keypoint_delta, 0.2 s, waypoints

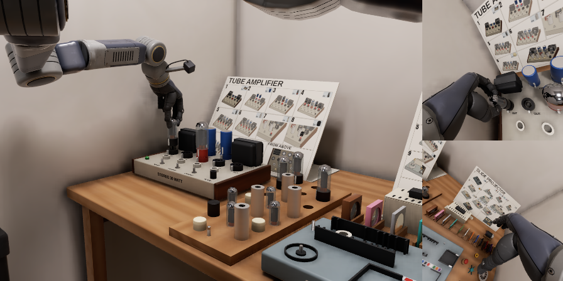R 401 10 485, 0 100 0, 69 0 73, 96, tips 15 -12 123, 21 106 124, 4 106 125, -13 107 122, -28 104 102. L -114 199 1147, -2 100 1, -31 0 -95, 23, tips 16 -26 124, 24 -64 125, 6 -64 125, -10 -43 56, -22 -41 51. Base. Camera 342, 0 22 98, 100 0 0

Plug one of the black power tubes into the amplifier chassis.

R500500500500500500500500500 L501504500504500515494500486t500491498i499503499m500505498r500500500l500500500 B500500500
